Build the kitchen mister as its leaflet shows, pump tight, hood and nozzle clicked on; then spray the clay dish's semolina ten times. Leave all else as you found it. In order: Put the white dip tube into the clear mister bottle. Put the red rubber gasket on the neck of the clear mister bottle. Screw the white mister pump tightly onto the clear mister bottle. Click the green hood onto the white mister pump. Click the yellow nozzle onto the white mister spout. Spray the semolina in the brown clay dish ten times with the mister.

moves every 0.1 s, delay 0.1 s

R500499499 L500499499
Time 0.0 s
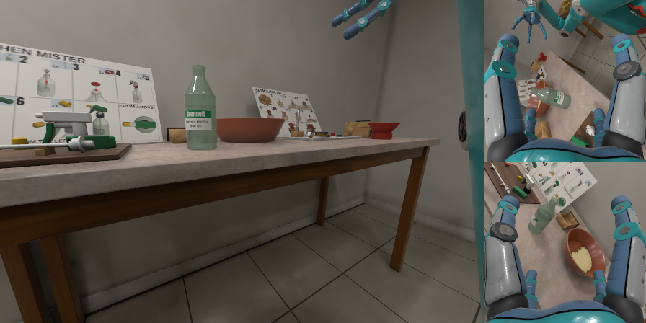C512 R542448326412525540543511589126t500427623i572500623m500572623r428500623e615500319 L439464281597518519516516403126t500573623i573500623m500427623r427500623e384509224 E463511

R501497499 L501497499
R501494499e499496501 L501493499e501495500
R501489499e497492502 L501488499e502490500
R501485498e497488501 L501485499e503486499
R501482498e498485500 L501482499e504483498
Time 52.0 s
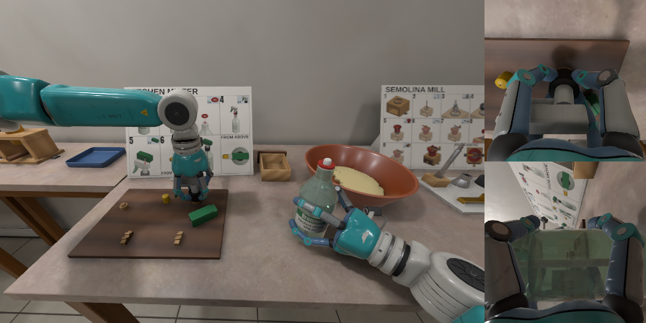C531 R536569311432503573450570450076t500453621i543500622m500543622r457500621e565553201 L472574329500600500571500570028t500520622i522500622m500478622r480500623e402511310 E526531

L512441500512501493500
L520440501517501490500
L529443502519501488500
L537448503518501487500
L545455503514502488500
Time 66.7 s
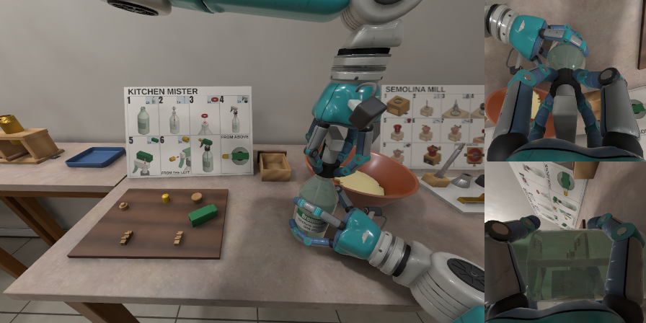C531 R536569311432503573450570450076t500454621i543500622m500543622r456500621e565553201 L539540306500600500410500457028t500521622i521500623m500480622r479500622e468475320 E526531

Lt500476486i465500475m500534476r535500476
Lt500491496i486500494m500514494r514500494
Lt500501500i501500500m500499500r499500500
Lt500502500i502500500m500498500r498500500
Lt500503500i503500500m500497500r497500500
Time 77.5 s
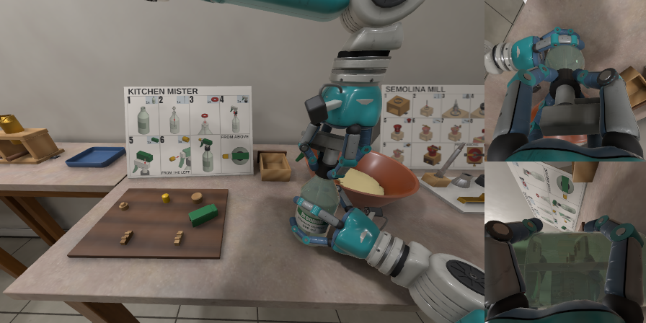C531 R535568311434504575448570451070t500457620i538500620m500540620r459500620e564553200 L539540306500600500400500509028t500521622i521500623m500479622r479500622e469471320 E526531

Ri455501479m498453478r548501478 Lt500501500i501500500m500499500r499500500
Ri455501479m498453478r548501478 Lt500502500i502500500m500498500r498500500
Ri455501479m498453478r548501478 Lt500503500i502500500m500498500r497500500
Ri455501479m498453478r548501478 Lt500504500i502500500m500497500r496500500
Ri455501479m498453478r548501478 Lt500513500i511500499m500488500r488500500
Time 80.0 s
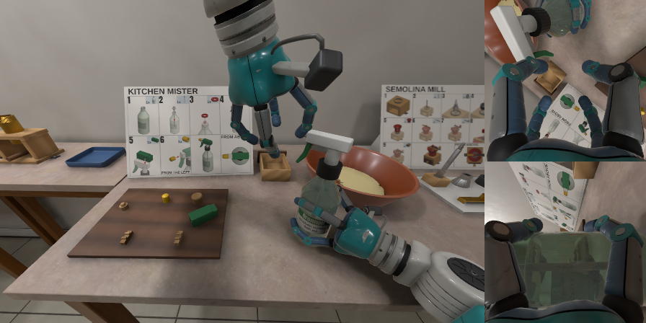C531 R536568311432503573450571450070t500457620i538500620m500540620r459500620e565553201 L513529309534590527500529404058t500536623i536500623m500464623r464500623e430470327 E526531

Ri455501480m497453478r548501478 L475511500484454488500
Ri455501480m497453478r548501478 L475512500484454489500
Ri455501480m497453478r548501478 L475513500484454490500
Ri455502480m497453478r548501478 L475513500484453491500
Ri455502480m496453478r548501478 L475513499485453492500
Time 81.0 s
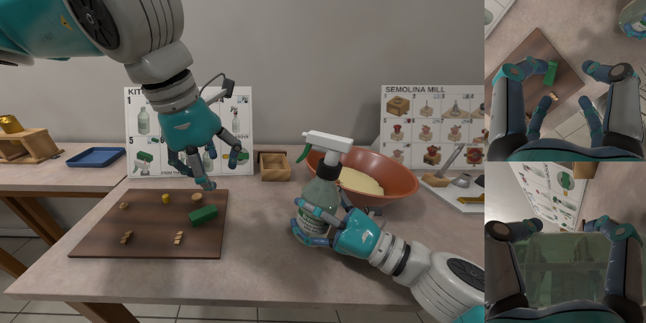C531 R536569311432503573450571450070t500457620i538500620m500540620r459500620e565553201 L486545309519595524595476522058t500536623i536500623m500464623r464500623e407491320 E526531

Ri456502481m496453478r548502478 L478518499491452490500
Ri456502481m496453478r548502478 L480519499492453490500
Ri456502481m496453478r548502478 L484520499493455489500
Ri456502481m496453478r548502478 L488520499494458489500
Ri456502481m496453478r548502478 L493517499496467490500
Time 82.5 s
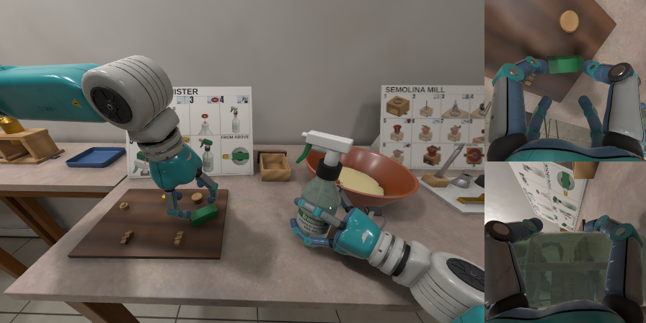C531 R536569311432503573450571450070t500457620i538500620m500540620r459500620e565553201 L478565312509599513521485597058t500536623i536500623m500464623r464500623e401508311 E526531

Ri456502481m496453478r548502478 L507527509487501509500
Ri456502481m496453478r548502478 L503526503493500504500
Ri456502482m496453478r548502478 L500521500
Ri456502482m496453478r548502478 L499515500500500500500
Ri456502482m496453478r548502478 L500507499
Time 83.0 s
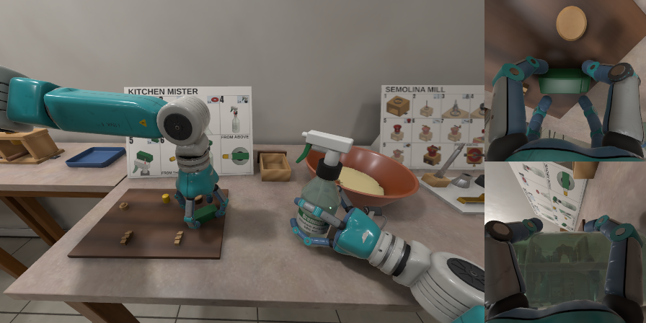C531 R536569311432503573450571450070t500457620i538500620m500540620r459500620e565553201 L480577314500600500522500598058t500536623i536500623m500464623r464500623e407512312 E526531

Ri456502481m495453478r548502478
Ri456502482m495453478r548502479
Ri456502482m495453478r548502478
Ri456502482m495453478r548502478 Lt500496500i496500500m500503500r504500500
Ri456502482m495453478r548502478 Lm500504500
Ri456502482m495453478r548502478 Lt500495500i496500500m500504500r504500500
Ri456502482m495453478r548502478 Lt500496500i496500500m500504500r504500500
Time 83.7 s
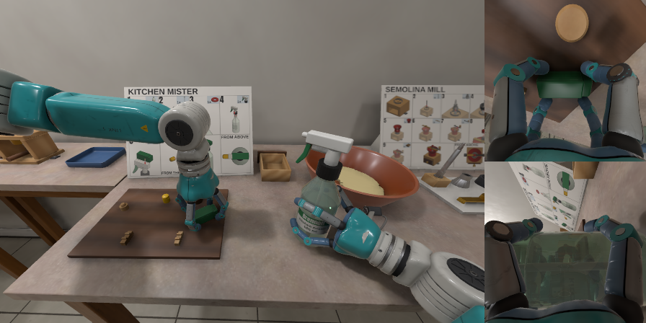C531 R536569311432503573450571450070t500457620i538500620m500540620r459500620e565553201 L480578314500600500522500598052t500532623i533500623m500467623r467500623e408514311 E526531

Ri457502482m495453478r548502478 Lt500496500i496500500m500504500r504500500
Ri457502482m495453478r548502478 Lt500496500i496500500m500504500r504500500
Ri457502482m495453478r548502478 Lt500496500i496500500m500504500r504500500
Ri457502482m495453478r548502478 Lt500496500i496500500m500504500r504500500
Ri457502482m495453478r548502478 Lt500496500i496500500m500504500r504500500
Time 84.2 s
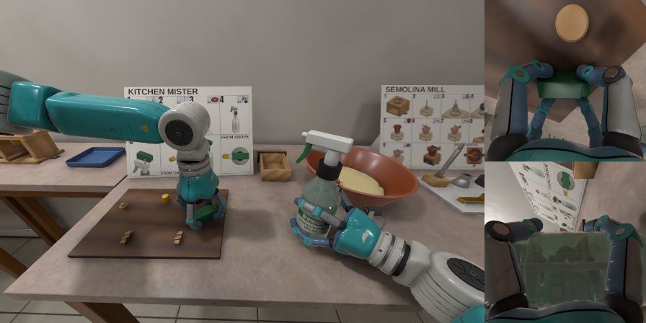C531 R536569311432503573450571450070t500457620i538500620m500540620r459500620e565553201 L480578314500600500522500598041t500526623i528500623m500472623r472500623e408514311 E526531

Ri457502482m495453478r548502478 Lt500500501i496500500m500504500r501500500
Ri457502482m495453478r548502478 Lt500501500i496500500m500501500r499500500
Ri457502482m495453478r548502478 Lt500487495i483500493m500517493r518500493
Ri457502482m495453478r548502478 L500497500t500474485i467500480m500533480r535500479
Ri457502482m495453478r548502478 L500489500t500467478i458500466m500543466r544500466
Ri457502483m495453478r548502479 L500478500m500541468r542500468
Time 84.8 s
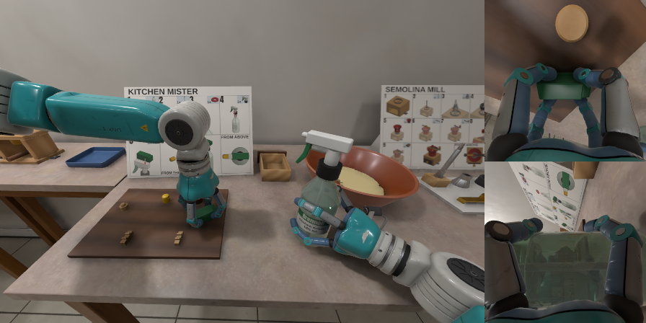C531 R536569311432503573450570450070t500457620i538500620m500540620r459500620e565553201 L480577314500600500522500598032t500522622i523500622m500476622r476500622e407513311 E526531

Ri457502483m495453478r548502479 L503463500501502499500t500470480
Ri457502483m495453478r548502479 L506451500503505498500
Ri457502483m495453478r548502479 L513444503508512495500
Ri457502483m495453478r548502479 L519442505513519493500
Ri457502483m495453478r548502479 L526443508516523492500
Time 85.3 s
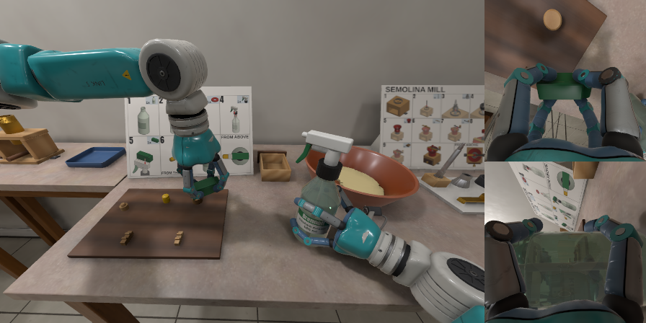C531 R536569311432503573450571450070t500457620i538500620m500540620r459500620e565553201 L485552316508599511537487592032t500522622i523500622m500476622r476500622e409502317 E526531

Ri457502483m495453478r548502479 L531447510517525493500
Ri457502483m495453478r548502479 L537451511516525494500
Ri457502483m495453478r548502479 L542455512513523495500
Ri457502483m495453478r548502479 L546460513511522498500e535477513
Ri457502483m495453478r548502479 L549463512509521500500
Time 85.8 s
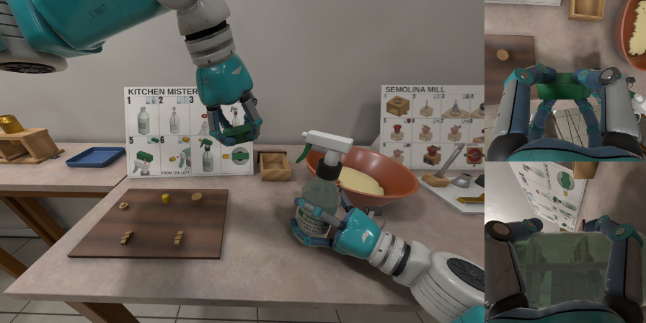C531 R536569311432503573450571450070t500457620i538500620m500540620r459500620e565553201 L507527323527592529569461560032t500522622i523500622m500476622r476500622e422490324 E526531

Rt500534489i457502483m494453478r548502479 L552466510506522503500
Ri457502483m494453478r548502479 L553468506503523506500
Ri457502483m494453478r548502478 L552471497496526513500
Ri457502483m494453478r548502478 L547475486491528520500t500471481i459499468m500541467r542499467
Ri458502483m494453478r548502478 L531481474489525520500
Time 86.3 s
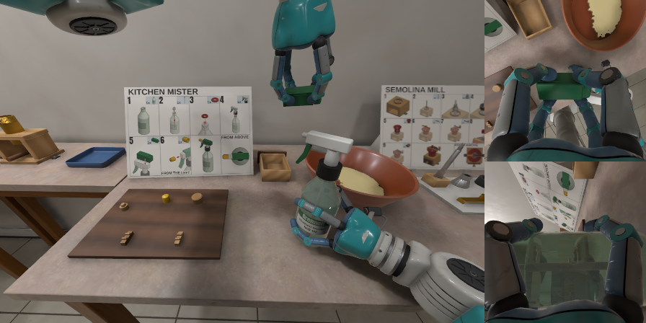C531 R536569311432503573450570450070t500457620i538500620m500540620r459500620e565553201 L534512322520597515595477522032t500522622i523500622m500476622r476500622e453476325 E526531

Ri458502483m494453478r548502478 L514489467490519517500e539482489
Ri458502483m494453478r548502478 L505496465492513512500e526485491
Ri458503483m494453478r548502478 L504502468494508508500e518492493
Ri458503483m494453478r548502478 L505513480497504505500i459499468m501541467r541499467
Ri458503483m494453478r548502478 L505520492i459499468m501541467r541499467
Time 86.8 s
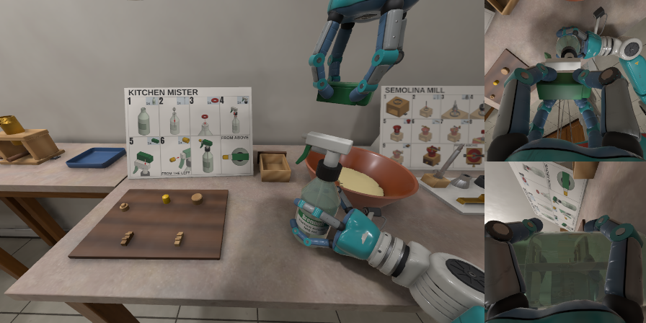C531 R535569311432503573450570450070t500457620i538500620m500540620r459500620e565553201 L538513307500600499600500501032t500522622i523500622m500476622r476500622e468471321 E526531

Ri458503483m494453478r548502478 L503514498i460499468m501541467r541499467
Ri458503484m494453478r548502479 Li460499468m501541467r541499467
Ri458503484m494453478r548502479 Li460499468m501541467r541499467
Ri458503484m494453478r548502479 Li460498468m501541467r541498467
Ri458503484m494453478r548502479 L500498500500500499500i460498468m501541467r541498467
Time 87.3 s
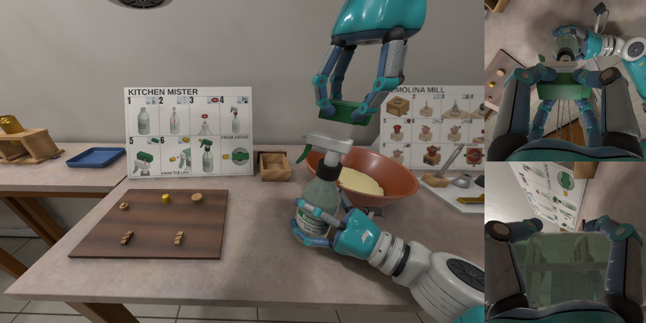C531 R536569311432503573450570450070t500457620i539500620m500540620r459500620e565553201 L539517306500600499600500501032t500522622i523500622m500476622r476500622e468473320 E526531

Ri458503484m494453478r548502479 L499501499501499494500i460498468m501541467r541498467
Ri458503484m494453478r548502479 L497503497502498489500i460498468m501541467r541498467
Ri458503484m494453478r548502479 L495504497502498486500i460498468m501541467r541498467
Ri458503484m494453478r548502479 L495505497502498484500i460498468m501541467r541498467
Ri458503484m494453478r548502479 L496505497502498485500i460498468m501541467r541498467
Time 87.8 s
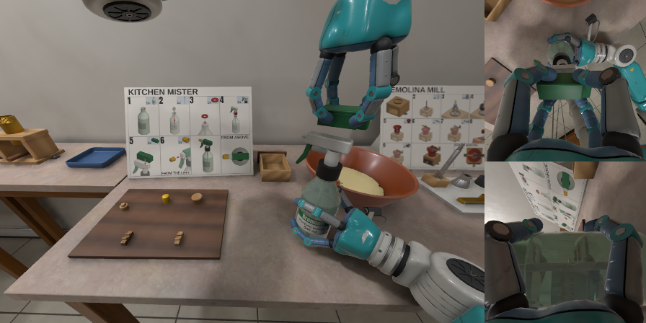C531 R536569311432503573450570450070t500457620i539500620m500540620r459500620e565553201 L539519305520598502598480504032t500522622i523500622m500476622r476500622e459477324 E526531

Ri458503484m494453478r548502479 L496504497502498487500i460498468m501541467r541498467
Ri458503484m494453478r548502479 L498504497501499492500i460498468m501541467r541498467
Ri458503484m494453478r548503479 L500505499i460498468m501541467r541498467
Ri458503484m494453478r548503479 L502503501i460498468m501541467r542498467
Ri458503484m494453478r548503479 L503500503499500501500i460498468m501541467r542498467
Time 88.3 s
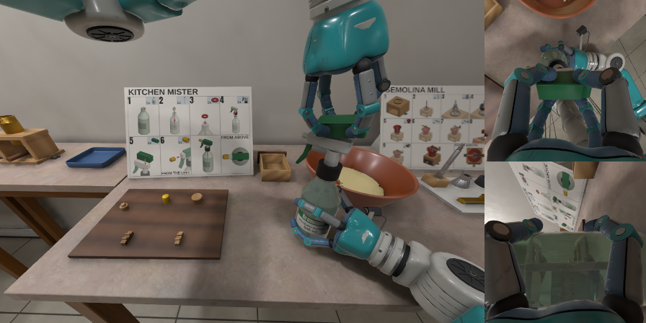C531 R536569311432503573450571450070t500457620i539500620m500540620r459500620e565553201 L538522305532595504595468505032t500522622i523500622m500476622r476500622e453482325 E526531

Ri458503484m494453478r548503479 L503499503495501504500i460498468m501541467r542498467
Ri458503484m494453478r548503479 L503500503491502508500t500471482i460498468m501541468r541498467
Ri458503484m494453478r548503479 L503502502489503510500i459498468m501541468r541498467
Ri458503484m494453478r548503479 L502503501489504510500i459498468m501541468r541498467
Ri458503484m494453478r548503479 L501504499494503509500i459498468m501541467r541498467
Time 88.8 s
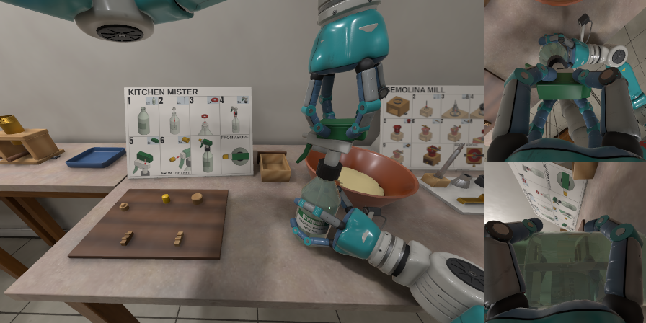C531 R536569311432503573449570450070t500457620i539500620m500540620r459500620e565553201 L539523306520598490598481506032t500522622i523500622m500476622r476500622e457482324 E526531

Ri458503484m494453478r548503479 L501504498501501508500t500472482i459498468m501541467r541498467
Ri459503484m493453478r548503479 L501503498507500509500i459498468m501542467r541498467
Ri459503484m493453478r548503479 L502502498509500510500i459498468m501541467r541498467
Ri459503484m493453478r548503479 L501501498507500507500i459497468m501541467r541498467
Ri459503484m493453478r548503479 Li459497468m501541467r541497467
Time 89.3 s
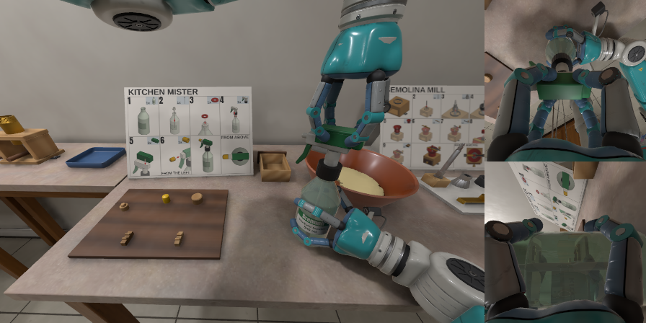C531 R535569311432503573450570450070t500457620i539500620m500540620r459500620e565553201 L540526306502600497600498504032t500522622i523500622m500476622r476500622e467478321 E526531

Ri459503484m493453478r548503479 Li459497468m501541467r541497467
Ri459503485m493453478r548503479 Li459497468m501541467r541497467
Ri459503485m493453478r548503479 Li459497468m501541467r541497467
Ri459503485m493453478r548503479 Li459497468m501541467r541497467
Ri459503485m493453478r548503479 Li459497468m501541467r541497467
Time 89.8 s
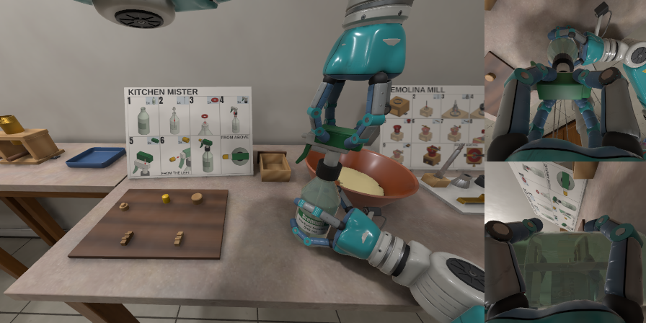C531 R536569311432503573450570450070t500457620i539500620m500540620r459500620e565553201 L540526306502600497600498504032t500522622i523500622m500476622r476500622e467478321 E526531

Ri459503485m493453478r548503479 L500499498i459497468m501541467r541497467
Ri459503485m493453478r548503479 Li459497468m501541467r541497467
Ri459503485m493453478r548503479 Li459497467m501541466r541497466
Ri459503485m493453478r548503479 Li459497467m502541466r541497466
Ri459503485m493453478r548503479 Lt500472483i459497468m502541467r541497467
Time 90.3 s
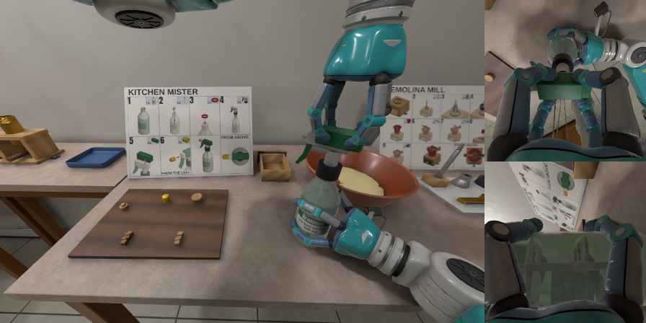C531 R536569311432503573450571450070t500457620i539500620m500540620r459500620e565553201 L540526305502600497600498504032t500522622i523500622m500476622r476500622e467478321 E526531

Ri459503485m493453478r548503479 L499499499i459497467m502541467r541497467
Ri459503485m493453478r548503479 L499501499501500501500i459497467m502541466r541497467
Ri459503485m493453478r548503479 L499503500i459497467m502542466r541497467
Ri459503485m493453478r548503479 L500504499i459497467m502541466r541497467
Ri459503485m493453478r548503479 L500504499i459497467m502541467r541497467
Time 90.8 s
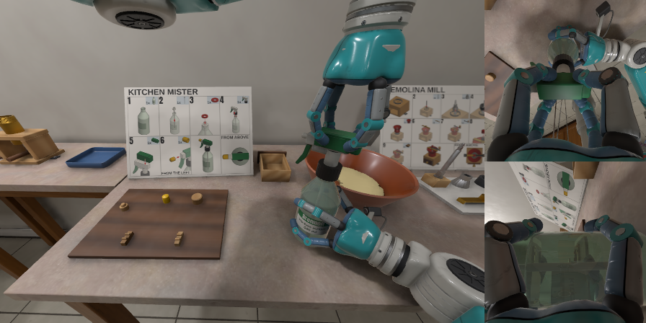C531 R535569311432503573450571450070t500457620i539500620m500540620r459500620e565553201 L540528305501600498600499503032t500522622i523500622m500476622r476500622e468479320 E526531

Ri459503485m493453478r548503479 L500504500i459497467m502541467r541497467
Ri459503485m493453478r548503479 L499502500i460497469m502541467r541497467
Ri459503485m493453478r548503479 L499499500i460497469m502541467r541497467
Ri459503485m493453478r548503479 L499498500t500473483i460497468m502541467r541497467
Ri459503485m493453478r548503479 L500497500500500500500i459497467m502541467r541497467
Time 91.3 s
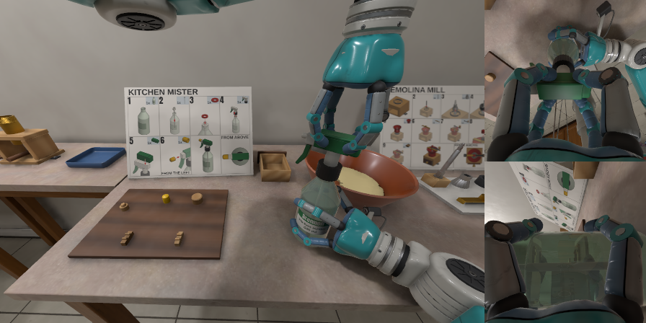C531 R535569311432503573450571450070t500457620i539500620m500540620r459500620e565553201 L540528305501600498600499503032t500522622i523500622m500476622r476500622e468479320 E526531

Ri459503485m493453478r548503479 Li459497467m502541467r541497467
Ri459503485m493453478r548503479 L500496499i459497467m502541467r541497467
Ri459503485m493453478r548503479 Li459497468m502541467r541497467
Ri459503485m493453478r548503479 Li459497467m502542466r541497467
Ri459503485m493453478r548503479 Li459497467m502542466r541497467
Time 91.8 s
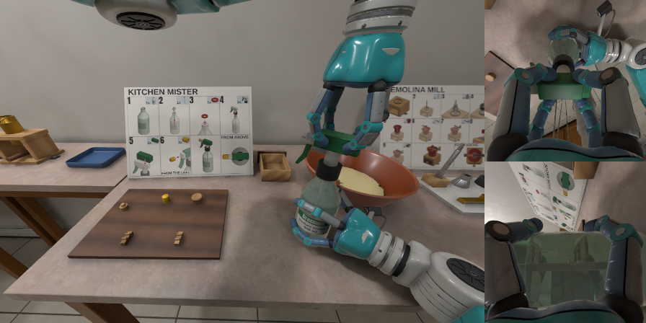C531 R536569311432503573450571450070t500457620i539500620m500540620r459500620e565553201 L540528305500600498600500503032t500522622i523500622m500476622r476500622e468479320 E526531

Ri459503485m493453478r548503479 Li459497467m502541467r541497467
Ri459503485m493453478r548503479 Lt500473484i459497467m502541467r541497467
Ri460503485m493453478r548503479 Lt500485493i475498487m501525487r525498487
Ri460503485m493453478r548503479 Lt500500499i499500500m500501500r501500500
Ri460504485m492453478r548503479 Lt500501500i501500500m500499500r499500500
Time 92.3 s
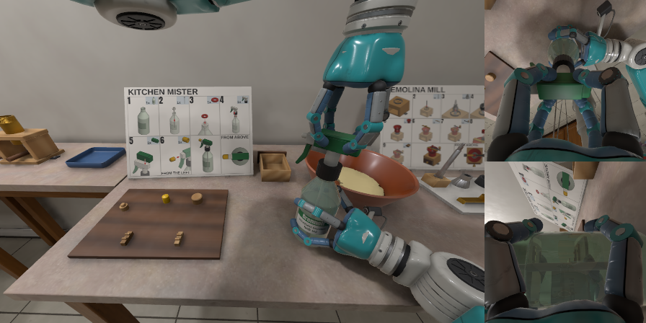C531 R536569311432503573450571450070t500457620i539500620m500540620r459500620e565553201 L540528305501600498600500503033t500522622i523500622m500476622r476500622e468479320 E526531

Ri460504485m492453478r548503479 Lt500502500i503500500m500497500r497500500
Ri460504485m492453478r548503479 Lt500503500i503500500m500497500r497500500
Ri460504485m492453478r548503479 Lt500505500i505500500m500495500r496500500
Ri460504485m492453478r548503479 Lt500506500i506500500m500495500r495500500
Ri460504485m492453478r548503479
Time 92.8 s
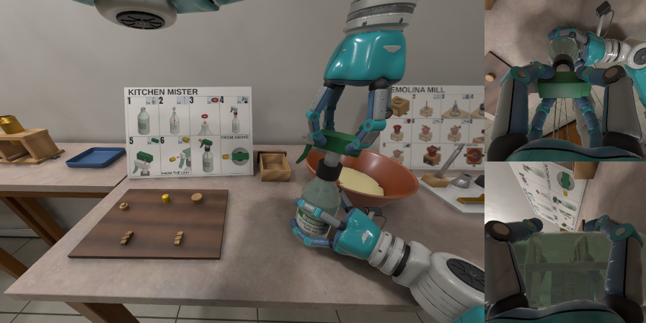C531 R536569311432503573450571450070t500457620i539500620m500540620r459500620e565553201 L540527305501600498600499503043t500528622i528500623m500471623r471500623e468479320 E526531

Ri460504485m492453478r548503479 Lt500503501i503500501
Ri460504485m492453478r548503479 Lt500501501m500499501
Ri460504485m492453478r548503479 L499495500
Ri460504485m492453478r548503479 L499489499
Ri460504485m492453478r548503479 L498478499
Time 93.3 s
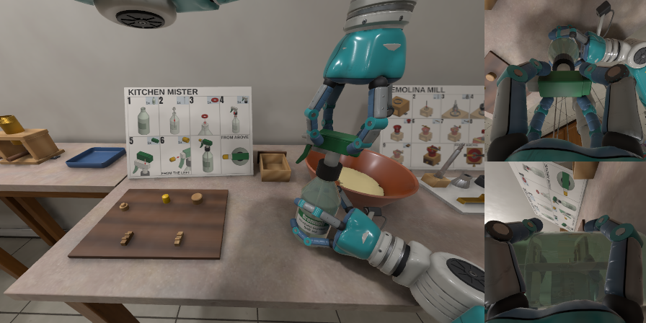C531 R536569311432503573450571450070t500457620i539500620m500540620r459500620e565553201 L540526305501600498600499503050t500532623i532500623m500468623r468500623e468478320 E526531

Ri460504485m492453478r548503479 L495467500
Ri460504486m492453478r548503479 L486472505503502497500
Ri460504486m492453478r548503479 L473491512507504492500
Ri460504485m492453478r548503479 L460509519513506487500
Ri460504485m492453478r548503479 L452519522520510483500
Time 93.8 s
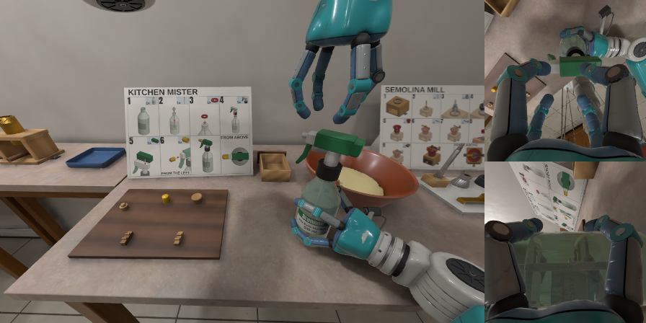C531 R536569311432503573450571450070t500457620i539500621m500540620r459500620e564553201 L532518310509599505600491499050t500532623i532500623m500468623r468500623e460473324 E526531

Ri460504485m492453478r548503479 L449523519523514484500
Rt500533489i460504486m492453478r548503479 L447523515522515489500
Ri460504486m492453478r548503479 L447522513518514497500
Ri460504486m492453478r548503479 L446522511513513505500
Ri460504485m492453478r548503479 L446521508508513511500
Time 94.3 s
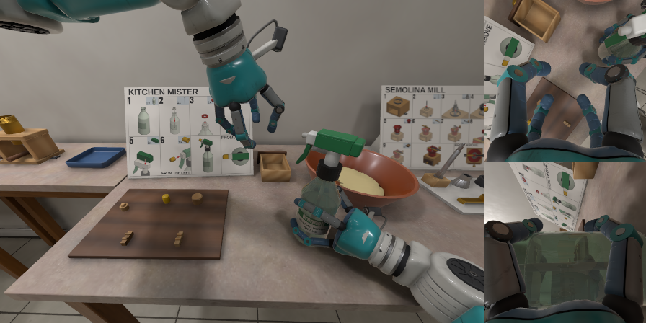C531 R536569311432503573450571450070t500457620i539500621m500540620r459500620e565553201 L502531321532588535592480466050t500532623i532500623m500468623r468500623e416479324 E526531

Ri460504485m492453478r548503479 L445521505504512514500
Ri460504485m492453478r548503479 L445521503501511515500
Ri460504486m492453478r548503479 L446522502499511516500
Ri460504486m492453478r548503479 L446523500499511516500
Ri460504486m492453478r548503479 L447524499499511514500
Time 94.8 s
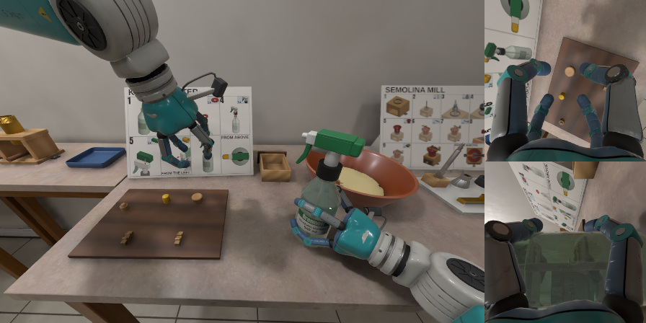C531 R536569311432503573450571450070t500457620i539500621m500540620r459500620e565553201 L472544323514594532584506446050t500532623i532500623m500468623r468500623e394475316 E526531

Ri460504486m491453478r548503479 L449526497500511511500
Ri460504485m491453478r548504479 L452528496501511508500
Ri460504486m491453478r548504479 L462527496502510506500
Ri460504486m491453478r548504479 L477524498503508504500
Ri460504486m491453478r548504479 L490517500503505502500
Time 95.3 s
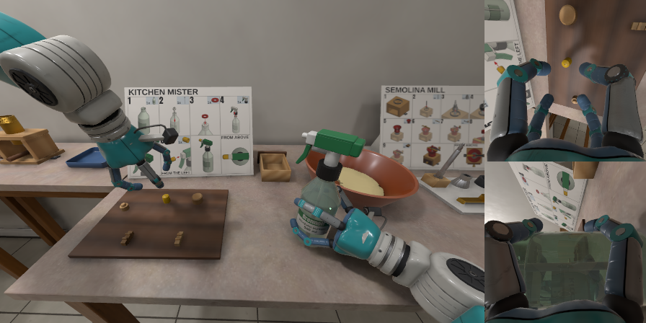C531 R536569311432503573450571450070t500457620i539500621m500540620r459500620e565553201 L450559321507594532570518431050t500532623i532500623m500468623r468500623e381475306 E526531

Ri460504486m491453478r548504479 L497507500
Ri460504486m491453478r548504479
Ri460504486m491453478r548504479
Ri460504486m491453478r548504479
Ri460504486m491453478r548504479
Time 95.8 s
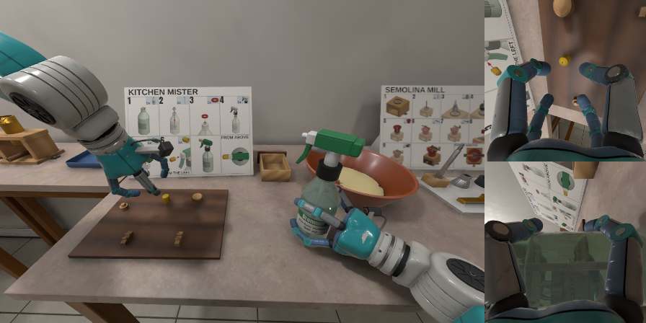C531 R536569311432503573450571450070t500457620i539500621m500540620r459500620e565553201 L449561321507594534569519430050t500532623i532500623m500468623r468500623e381476306 E526531

Ri460504486m491453478r548504479 L500498500
Ri460504486m491453478r548504479 L501498501
Ri460504486m491453478r548504479
Ri460504486m491453478r548504479 L500498500
Ri460504486m491453478r548504479
Ri460504486m491453478r548504479
Ri460504486m491453478r548504479 L500499500499500500500t500496500i495500500m500505500r503500501
Ri460504486m491453478r548504479 L501503505495500501500t500495500i494500500m500506500r509500501e505497505
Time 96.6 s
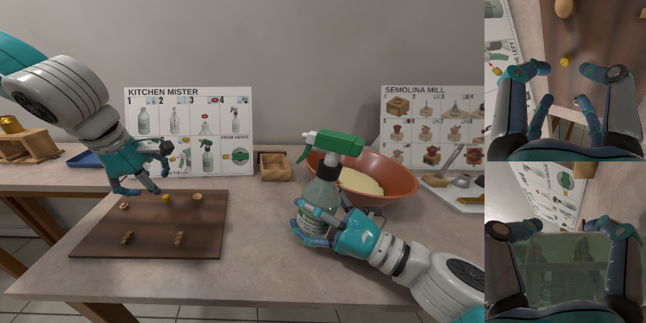C531 R536569311432503573450570450070t500457620i539500621m500540620r459500620e565553201 L449561322507594533569519430050t500532623i532500623m500468623r468500623e381476306 E526531

Ri460504486m491453478r548504479 L502508511489500502500t500495500r506500501
Ri460504486m491453478r548504479 L503516515482500504500t500495500i494500500m500506500r506500500
Ri460504486m491453478r548504479 L504522516479500504500t500496499i494500498m500506498r506500498
Ri460504486m491453478r548504479 L504524512483500503500t500485494i478500490m500522490r522500490
Ri460504486m491453478r548504479 L502524505489500502500t500495498i493500497m500507497r508500497
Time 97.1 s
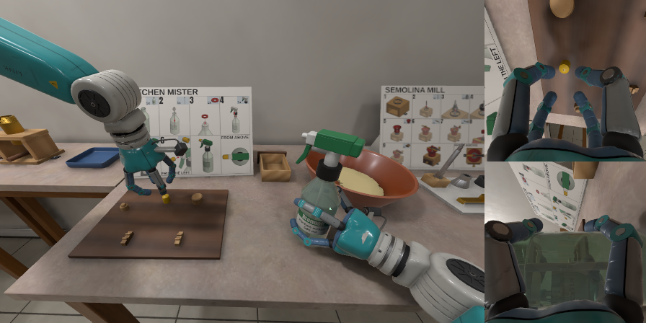C531 R536569311432503573450570450070t500457620i539500621m500540620r459500620e565553201 L451570328502600507569504427034t500524623i523500623m500477623r477500623e390479312 E526531

Ri460504486m491453478r548504479 L500520501495500501500t500488495i482500492m500518492r518500492
Ri460504486m491453478r548504479 L499514500t500506503i510500505m500490505r490500505
Ri460504486m490453478r548504479 L500507499500500500500i510500505
Ri460504486m490453478r548504479 Li514500506m500486506r486500506
Ri461504486m490453478r548504479 Li507500503m500493503r492500503
